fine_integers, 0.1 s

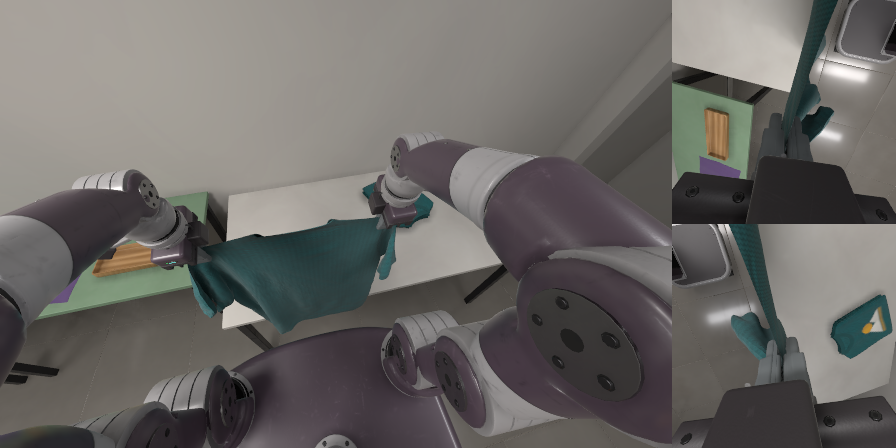R 323 -201 1430, 24 0 -97, 97 -1 24, 6. L 326 192 1432, 23 0 -97, -97 1 -23, 7. Base. Camera 13 -17 1862, 60 -14 -79, -23 -97 0
32312,-20069,143019,21058,20853,2535,638,32557,19228,143160,-20899,21052,-2493,670,0,0,0

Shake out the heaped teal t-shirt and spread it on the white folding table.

32321,-20077,143024,21054,20853,2543,468,32550,19241,143177,-20907,21058,-2487,449,3,2,-1
